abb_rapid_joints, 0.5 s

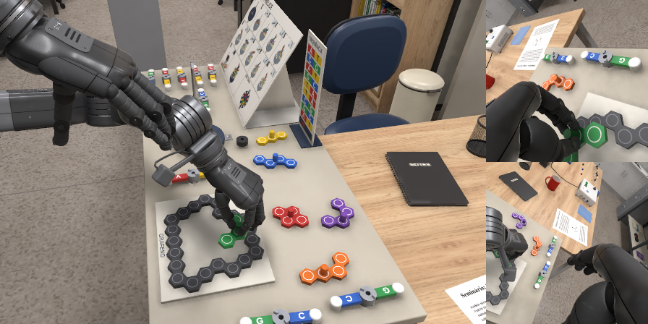R joints 130 19 -69 96 -93 109 -105, 437 -27 384, 0 0 -100, 100 0 0, 96, tips 15 -12 123, 21 106 124, 4 106 125, -13 107 122, -28 104 102. L joints 81 29 -63 92 58 -76 24, 592 77 85, 0 4 -100, -86 52 2, 6, tips 15 -35 125, 24 -55 126, 6 -58 126, -10 -41 64, -21 -40 58. Torso joints 200. Base. Camera 537 -414 647, 10 76 -64, 99 -13 0
T_ROB_R: MoveAbsJ [129.6,19.1,-69.2,95.8,-93.5,109.4,-105.0], vmax, fine, tool0;
T_ROB_R: g_MoveTo 96.0;
T_ROB_R: Set_thumb [14.9,-11.9,123.1];
T_ROB_R: Set_index [21.1,105.6,124.2];
T_ROB_R: Set_middle [3.9,106.2,125.3];
T_ROB_R: Set_ring [-12.6,106.7,121.6];
T_ROB_R: Set_little [-28.2,104.4,102.2];
T_ROB_L: MoveAbsJ [80.6,29.3,-63.1,92.1,58.3,-76.1,24.3], vmax, fine, tool0;
T_ROB_L: g_MoveTo 6.5;
T_ROB_L: Set_thumb [15.3,-34.9,125.1];
T_ROB_L: Set_index [23.8,-54.8,125.5];
T_ROB_L: Set_middle [6.2,-57.9,126.3];
T_ROB_L: Set_ring [-9.6,-40.7,63.6];
T_ROB_L: Set_little [-21.1,-39.8,57.5];
Set_torso [200.4];
Set_base [0.0,0.0,0.0];

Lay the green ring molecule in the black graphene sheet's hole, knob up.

T_ROB_R: MoveAbsJ [129.5,19.2,-69.2,95.8,-93.5,109.3,-105.0], vmax, fine, tool0;
T_ROB_L: MoveAbsJ [77.8,29.3,-64.7,91.1,55.8,-71.8,24.2], vmax, fine, tool0;
T_ROB_L: g_MoveTo 0.0;
T_ROB_L: Set_thumb [14.5,-38.8,124.0];
T_ROB_L: Set_index [23.2,-53.6,124.7];
T_ROB_L: Set_middle [6.1,-54.6,125.0];
T_ROB_L: Set_little [-20.8,-39.8,57.6];
